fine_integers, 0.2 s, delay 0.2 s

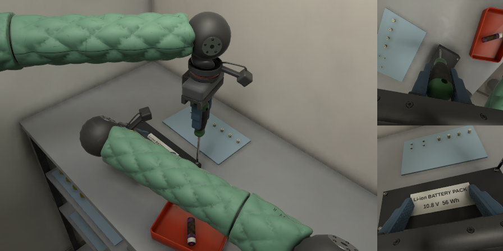R 826 -85 56, 61 -45 -65, -60 -80 0, 100. L 793 -199 196, 0 0 -100, -93 35 0, 32. Base. Camera 208 -237 698, 74 8 -67, 14 -99 4
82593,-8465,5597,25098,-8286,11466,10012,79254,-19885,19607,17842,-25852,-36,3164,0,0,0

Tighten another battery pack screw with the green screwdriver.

82583,-8533,5049,25163,-8326,11384,10012,79298,-19693,19509,27453,-15343,-37,30,-3,0,1
